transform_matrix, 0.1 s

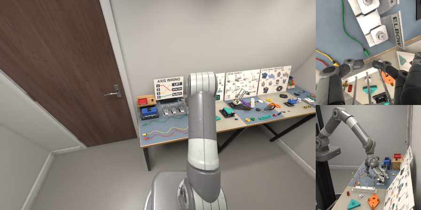R 690 -131 921, 10 -10 -99, 96 -26 12, 20, tips 0 -23 158, 30 124 158, 0 20 160, -30 124 158. Camera 21 157 1654, 71 0 -71, 1 -100 0
matrix: 0.270 0.958 0.097 0.690 0.960 -0.260 -0.101 -0.131 -0.071 0.120 -0.990 0.921; gripper: 0.020; thumb: 0.000 -0.023 0.158; index: 0.030 0.124 0.158; middle: 0.000 0.020 0.160; ring: -0.030 0.124 0.158

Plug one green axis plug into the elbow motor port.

matrix: 0.269 0.960 0.079 0.689 0.961 -0.261 -0.092 -0.131 -0.068 0.100 -0.993 0.898; gripper: 0.021; index: 0.030 0.125 0.157; middle: 0.000 0.021 0.160; ring: -0.030 0.125 0.157
